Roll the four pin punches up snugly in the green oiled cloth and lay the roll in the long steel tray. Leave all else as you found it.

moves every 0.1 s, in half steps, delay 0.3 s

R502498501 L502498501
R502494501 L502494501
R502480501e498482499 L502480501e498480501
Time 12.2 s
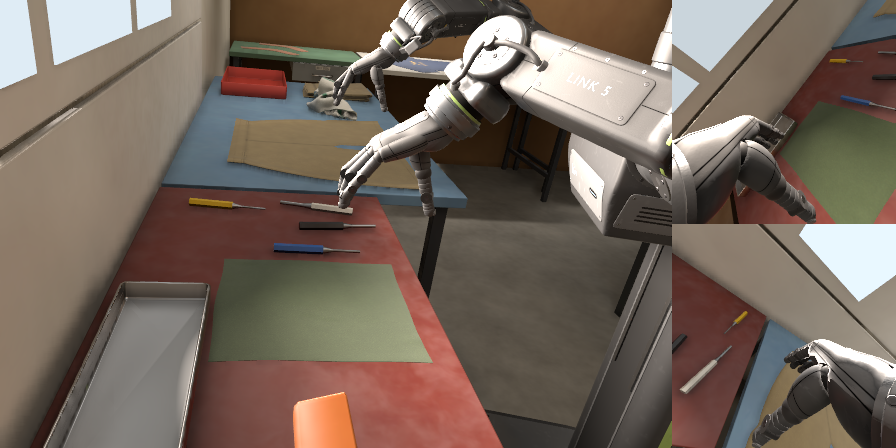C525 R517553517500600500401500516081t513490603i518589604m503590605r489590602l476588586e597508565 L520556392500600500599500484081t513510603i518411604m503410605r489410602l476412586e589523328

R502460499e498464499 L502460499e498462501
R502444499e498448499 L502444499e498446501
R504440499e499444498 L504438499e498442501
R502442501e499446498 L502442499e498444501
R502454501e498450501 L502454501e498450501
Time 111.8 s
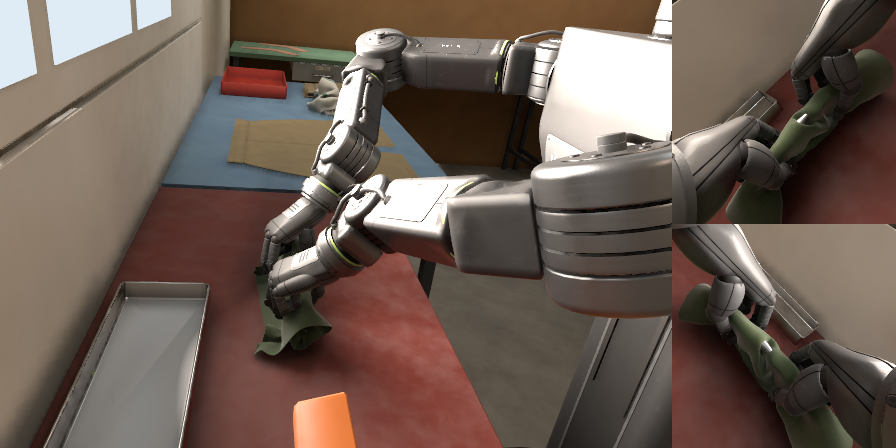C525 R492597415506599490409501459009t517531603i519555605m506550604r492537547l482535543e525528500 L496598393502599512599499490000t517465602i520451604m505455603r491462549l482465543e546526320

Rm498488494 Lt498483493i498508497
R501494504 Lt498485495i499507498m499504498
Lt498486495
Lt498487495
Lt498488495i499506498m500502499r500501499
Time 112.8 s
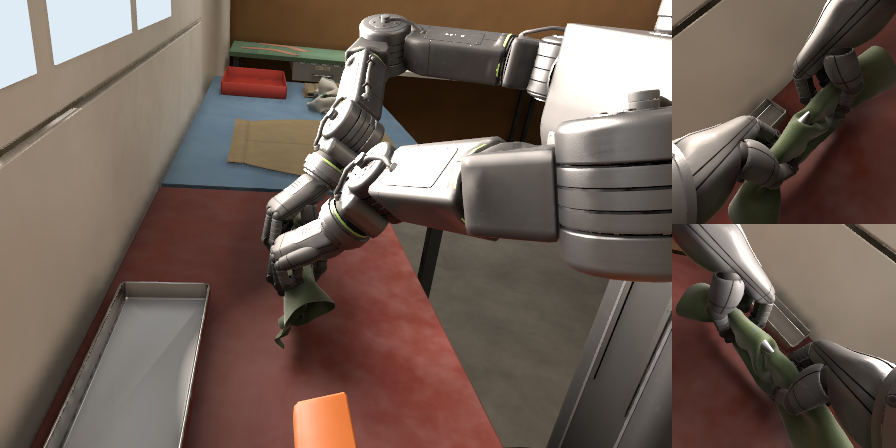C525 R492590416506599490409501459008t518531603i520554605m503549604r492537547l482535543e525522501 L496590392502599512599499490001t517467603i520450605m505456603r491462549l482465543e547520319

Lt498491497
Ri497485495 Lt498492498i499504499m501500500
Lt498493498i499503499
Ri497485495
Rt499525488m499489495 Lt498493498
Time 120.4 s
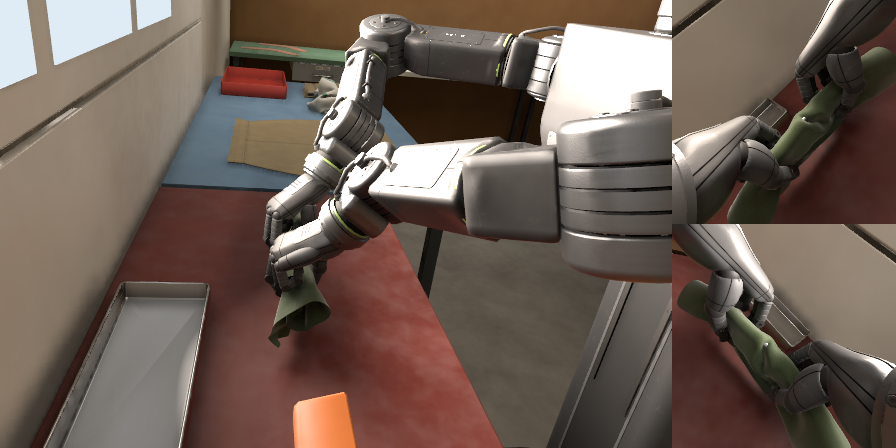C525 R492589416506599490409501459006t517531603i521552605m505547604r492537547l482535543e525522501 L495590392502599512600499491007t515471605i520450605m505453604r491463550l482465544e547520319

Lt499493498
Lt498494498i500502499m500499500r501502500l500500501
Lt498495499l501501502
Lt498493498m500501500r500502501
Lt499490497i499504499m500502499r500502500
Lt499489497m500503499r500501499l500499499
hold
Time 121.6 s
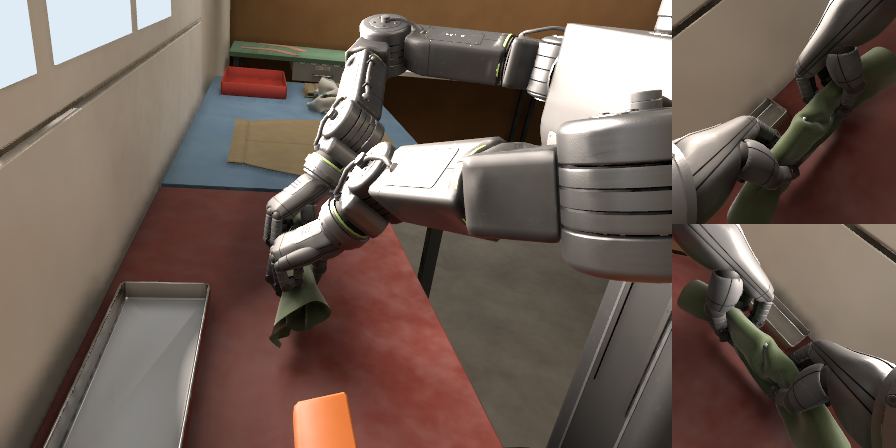C525 R492589416506599490409501459006t517531603i521552605m505547604r492537547l482535543e525522501 L495590392502599512600499491007t515471605i519450605m505454604r491463550l482465544e547520319

Lr500502500l500500501
hold
hold
Lt498493498i500502499m500500499
Lr500501500l501501501
Lt498494499i500501500r500502501
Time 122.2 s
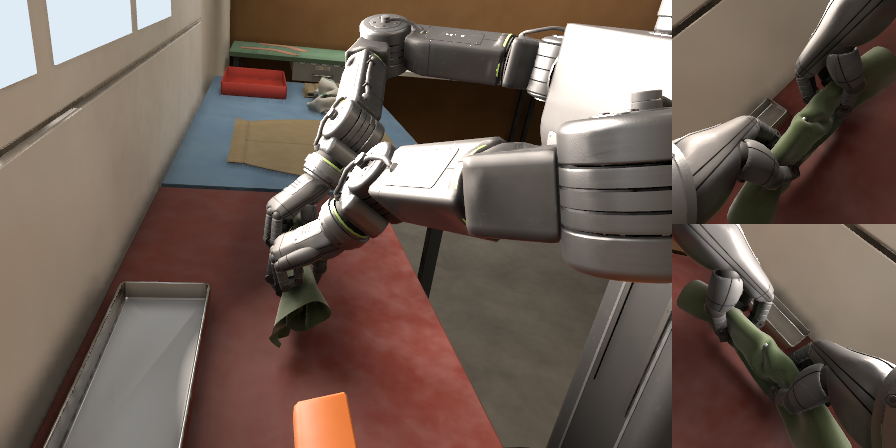C525 R492590416506599490409501459006t517531603i521552605m505547604r492537547l482535543e525522501 L495590392502599512600499491008t515472605i520450605m505454605r491464550l482465545e547520319

Lt498492498i499503500m500501500
Lt499488497i499504499m500503499r500501500
Lt499489497m500503499r500500498l500499499
Lt499490497m500502499
R500496492 L500496492501500502500t498493498i500502499m500501500
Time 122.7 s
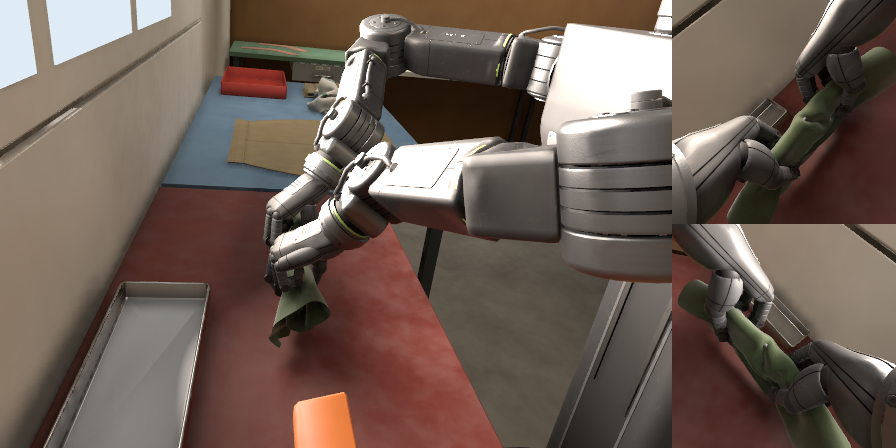C525 R492590416506599490409501459006t517531603i521552605m505547604r492537547l482535543e525522501 L495590392502599512600499491009t515472605i520449605m505453604r491464551l482466546e547520319

R494494479499502502500 L494496477t498494498m500499500r501502500l500500501
R486494456499502504500 L486494454501502504500t498495499i500501500r501502501l500501502
R479492435500502506500 L476492434499502504500r500502502
R475490420500504506500t498519492 L472492418500502506500t499491498i499503500m500502500r500501501
R471488413498504507500e478502417 L470492411500502506500i499504499r500501500l501500500e541490458
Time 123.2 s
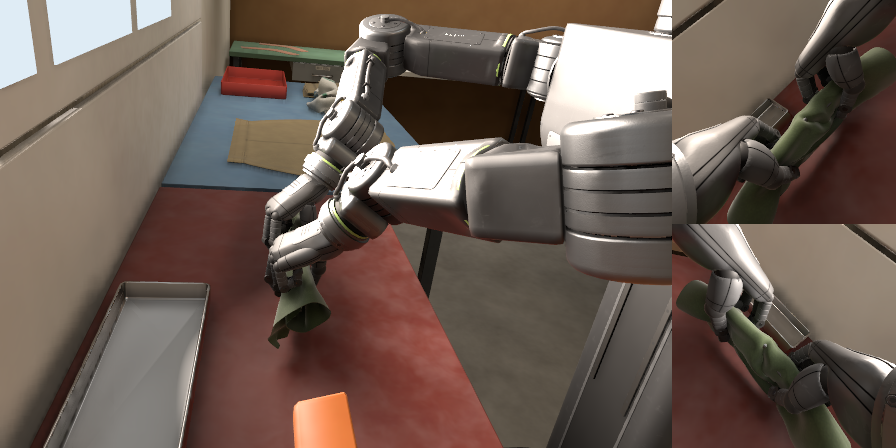C525 R491589415505599490409501460006t517531603i521552605m505546604r492537547l482535543e525522500 L495589391502599512600499490008t515472605i520449605m505453605r491464550l482466545e548520318

R473490412498504507500 L470492411500504506500t498494499i500502500m500501500e538488463
R471490413498504509500 L468490411500504506500t498496499r500501501l501500501e535488468
R469490415498504509500t499519492 L467490414498504509500r500502502l500500502e532488473
R464492418496504509500 L464492417498502509500r500502503e525496479
R456494429496504509500 L456494427498502509500e512496491
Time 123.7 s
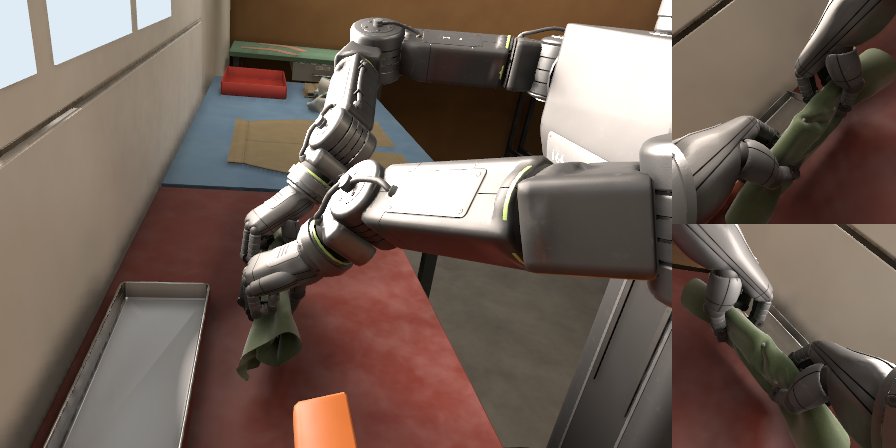C525 R485588398501599490408497461004t516531603i521552605m505545603r492537547l482535543e520523484 L489588374498599512599503488009t514473605i520449606m505453605r491464551l482466546e556519309

R448496445 L450496443l500501501
R443500465498502507500i498490497 L444502461500500506500
R437502481498502507500t499518493 L441504478
R436504492498502507500 L437506488500500506500
R437508496498502507500 L438510493
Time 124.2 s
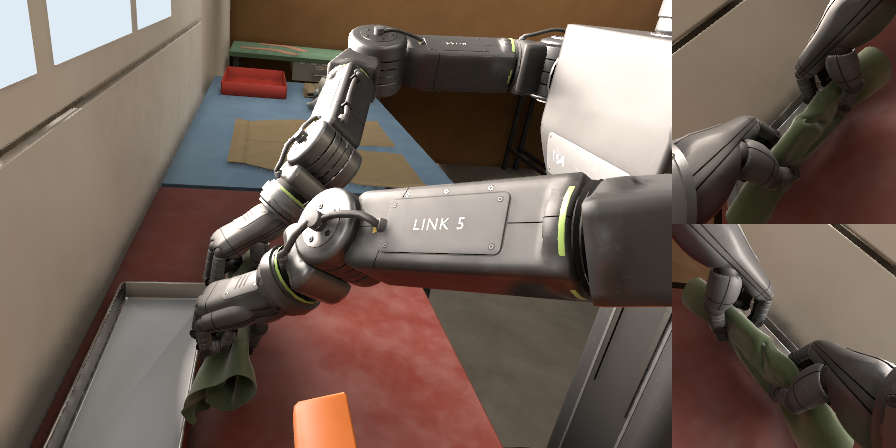C525 R476588381496599489407492464004t517532603i520552605m505545603r492537547l482535543e519525465 L479588357493599511599508485011t514474606i521449606m505452605r491466554l482467548e560517305

R444514498498500507500t499517493m500496498 L443514494499500504500
R451520501t498516494i498491497 L453520496499498504500
R461524500m500497498 L462526498e468518535
R467528500t498515494 L469530500
R471530501m500497499 L475532500
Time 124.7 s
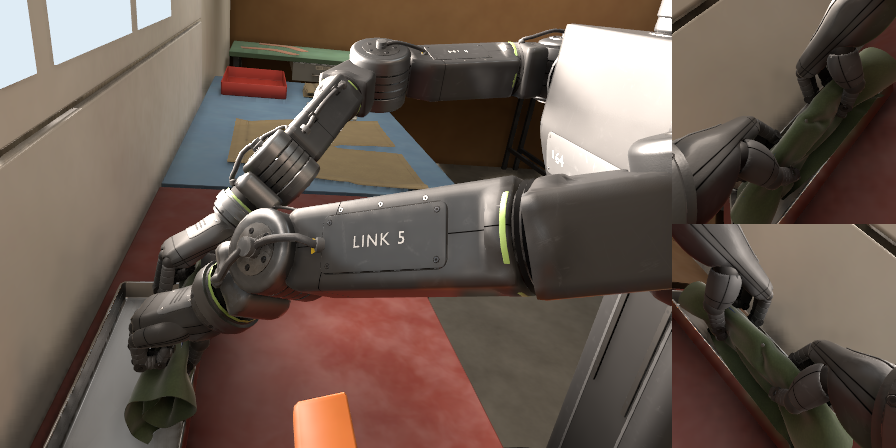C525 R462590377492599489407489464004t517531603i520551605m505544603r492537547l482535543e520529457 L465590353490599511598511485011t514474605i521449606m505452605r491466554l482467549e553519312

R476530502e518542466 L478532502
R480526503t499516494e516542467 L482528501
R486522504m500497498e518538475 L488524501
R491514504 L494518502
R497506505t498512496i500494498m500498499
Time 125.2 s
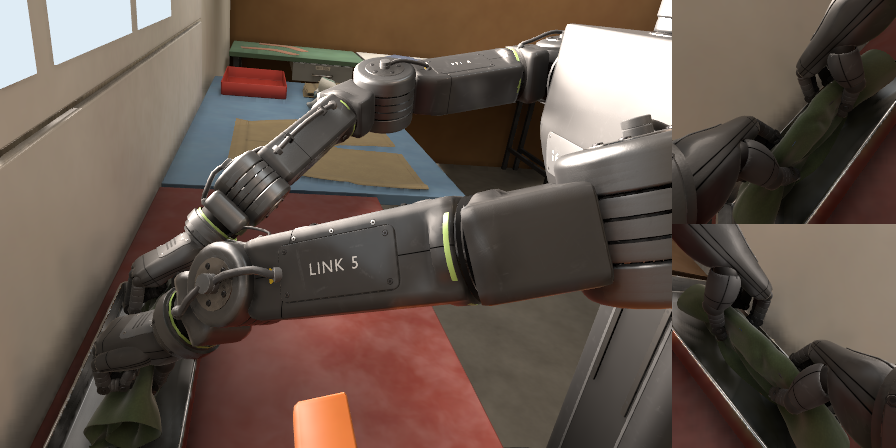C525 R454597376492599488408488464004t516531603i519551605m505544603r492537547l482535543e523536450 L457597352489599511598512485011t514474605i521449606m505452605r491466555l482467549e548523318

Rm500498499
Rt498513495
R503498503
Rt498514495
Rt498515495i499493498m499496498
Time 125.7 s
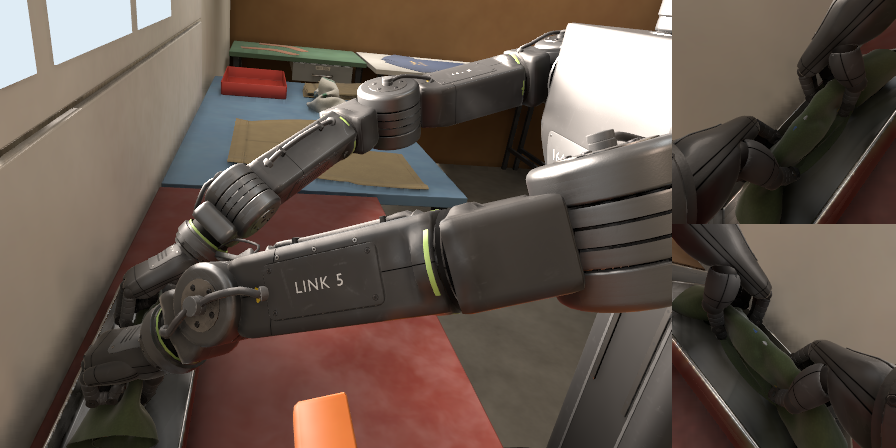C525 R452600376491599488408488464006t516530604i520551605m505546604r492537547l482535543e525541447 L455600351489599511598513485010t514473605i520449606m505453605r491466554l482467549e546526321

Rt498516494i498492498m499495498
hold
Rt498515494m500496498
Rt498513496i499494498m500497499
Rt498512496i500494498m500498499
hold
R503500503t498510497i500495498m500499499r500499500 Li499501499m500499500
R503498503t497502499i500501500m500505501r500498502l500500501 L505500503t498502500i500496500m500494501r500500501l501500501
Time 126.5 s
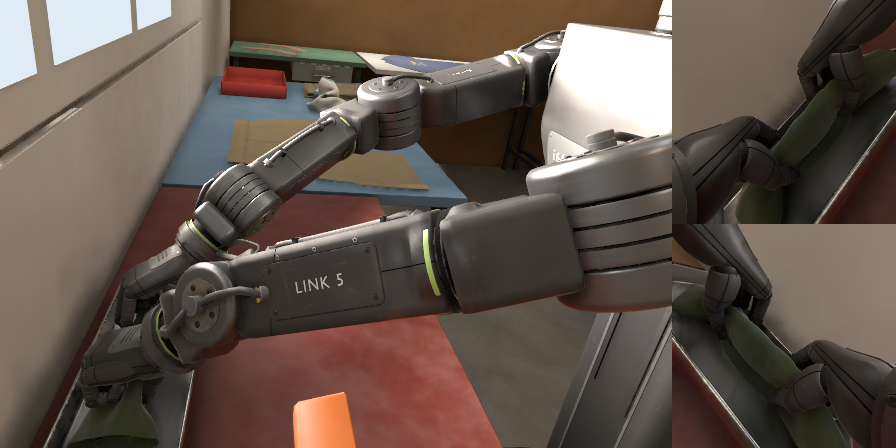C525 R452601376491599488408487464005t516530604i519551605m505546604r492537547l482535543e525541447 L455600351489599511598513486010t514473605i520449606m505453605r491466554l482467549e546526321

R505496503t496488501i500512501m501516502r500497505l501499504 L507498504t498511500i500487500m500484501
R505496503t496479500i500517500m500520501r500497507l501498505e503508503 L507496504t499517499i500484500m500483500
R507496502t497479500i500516499m500518500r500498506l500499505e503512503 L507496504t499518499i500485499m500484499r500501500
R507498504t498481499i500509499r500499504 L507496502t500515498
R507498504t498485499l500500501 Lt500511499i500496500
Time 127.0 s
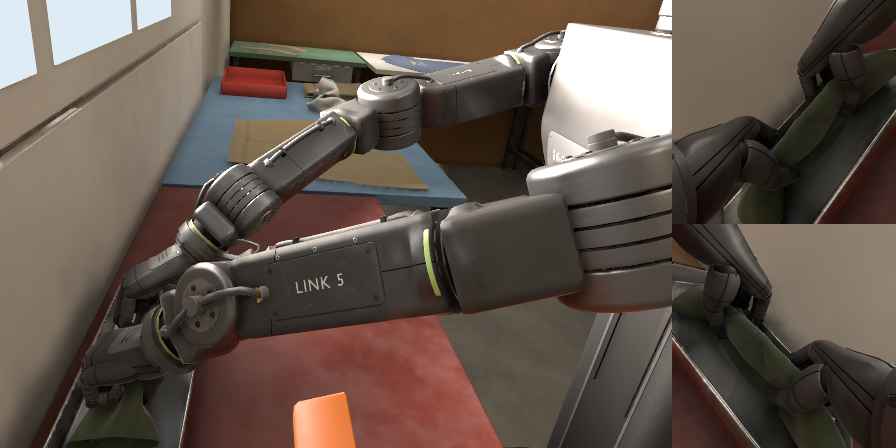C525 R452600376491599488408487464012t515528604i520555606m505552605r492536549l482534544e525541447 L455600351489599511598513486016t513475605i520445606m505446606r491466555l482468550e546526321

Rt499488499l500500501 L507498504
R507498502t499492500 Lt500499500
R507498502 L507496504t500496501
R507496502t499497500 L505494503t500495501
R505492503t499499500 L505490503
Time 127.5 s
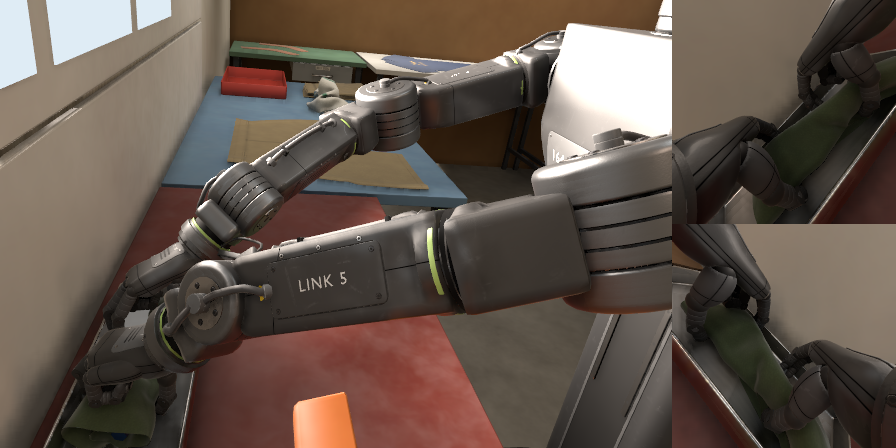C525 R453600377491599488408487464051t513506603i520570605m505569605r492533555l482533549e524542448 L456600352489599511598513486053t513496604i520430605m505431605r491466555l482468550e546525320

R505484503t499502500 L505484503t500495500i500502500m500502500
R505476503t500506501 L507476504t500492500i499504500m500504500r500499498l500499498
R507466502t501506501 L507468504t500490499i499506499m500506499r500500497l500500498
R509450504 L509450504t500493499
R518432504 L516432504i500504500m500504500r500500498l500500498e515458486
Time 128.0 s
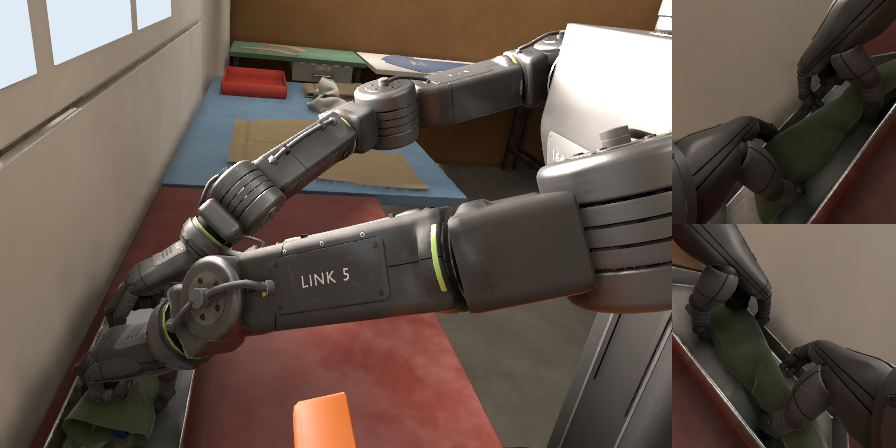C525 R453599377491599488408487464054t512503604i520570605m505570605r492533555l482533550e524541449 L456599352489599511598513486048t513491605i520430606m505431605r491466555l482468550e547525319

R539424506499500498500 L539424506499500498500t500509500i501495500m500495501r500500502l500500502
R563428510 L563428510m500494501r500500502l500500502
R588442512501500496500e487468559 L588442514500500494500l500500501
R604454512500500494500e489474554 L605452516500502494500i500498500r500500501l500500501
R611460514502500491500e492472550 L614460516502502493500r500500501
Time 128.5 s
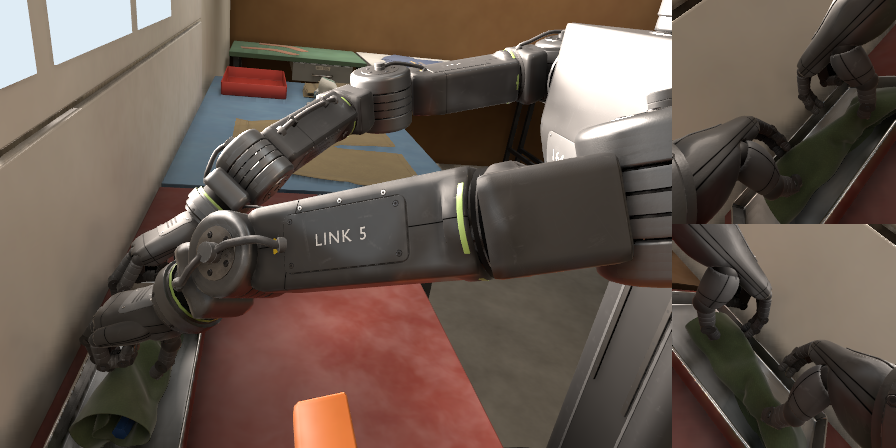C525 R456588377491599488408487464049t513509605i520570605m505570605r492533555l482533550e521536455 L459588352489599511598513486034t513483604i520436605m505436605r492466553l482467548e550517315

R613462514e494470539 L614464516502502493500
R611464514502500491500e496470530 L612464516502500491500
R603468512e497472521 L604466516500500492500
R584474511500500494500e498464515 L584474513
R560482509e498460507 L559482511
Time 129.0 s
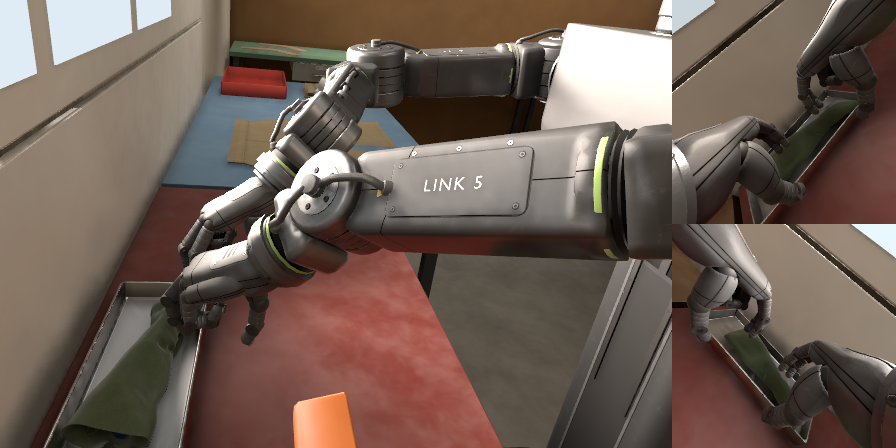C525 R477577379494599488407490465049t513509605i520570605m505570605r492533555l482533550e519529467 L480577354492599511598510486048t513491604i520430605m505431605r492466555l482467550e564511303

R533490506501498496500 L533492506501502496500
hold
R505498503501500498500 L505498503
hold
hold
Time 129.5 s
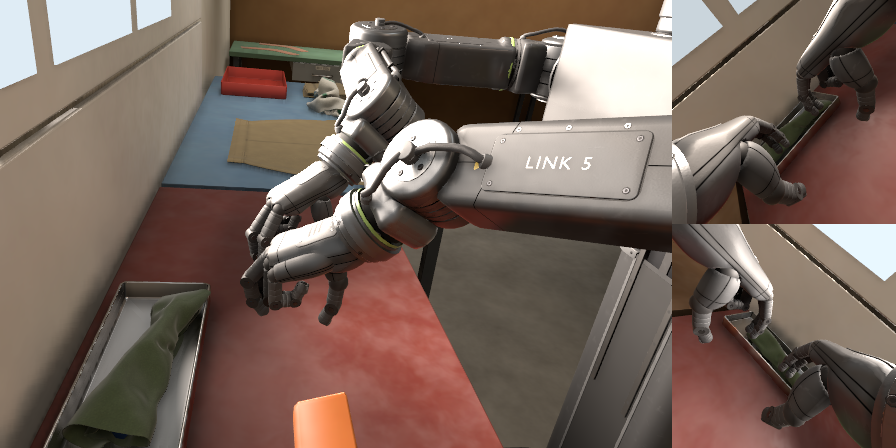C525 R494572381497599488407493465049t513509605i520570605m505570605r492533555l482533550e519522470 L497572356495599511599507486048t513491604i520430605m505431605r492466555l482467550e574509297

R502498501
hold
hold
hold
hold
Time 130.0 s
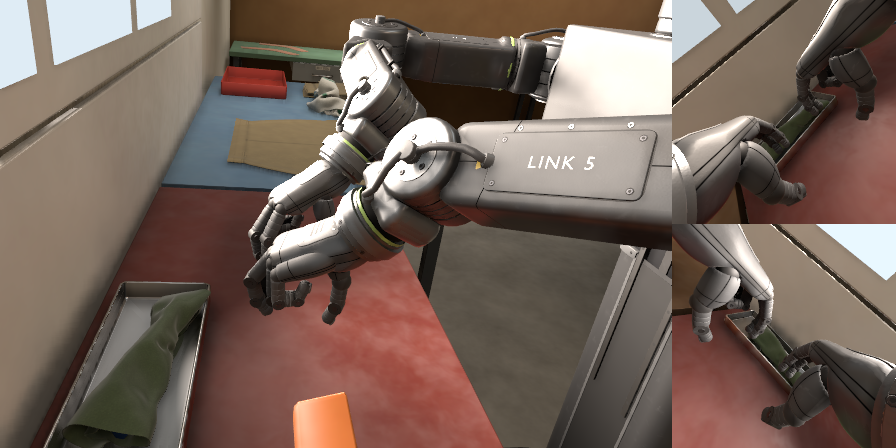C525 R494572381498599489407494465049t513509605i520570605m505570605r492533555l482533550e518522470 L497572357496599512599506485048t513491604i520430605m505431605r492466555l482467550e575509297

hold
hold
hold
hold
hold
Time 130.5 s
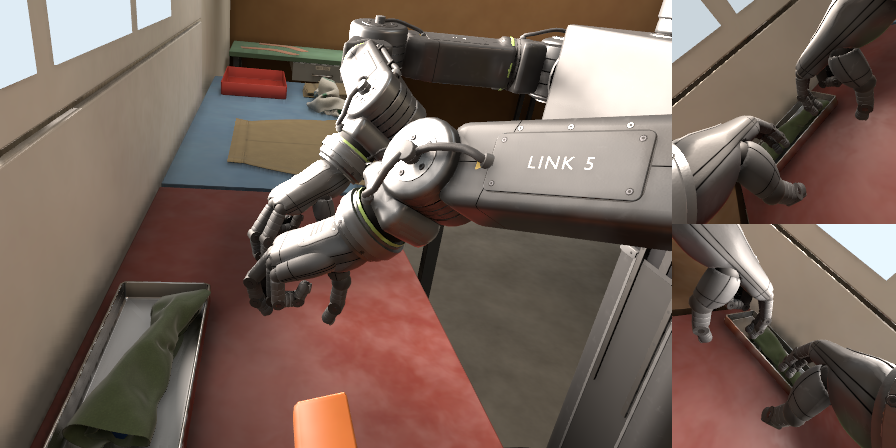C525 R494572381498599489407494464049t513509605i520570605m505570605r492533555l482533550e518522470 L497572357496599512599506485048t513491604i520430605m505431605r492466555l482467550e574509297

done
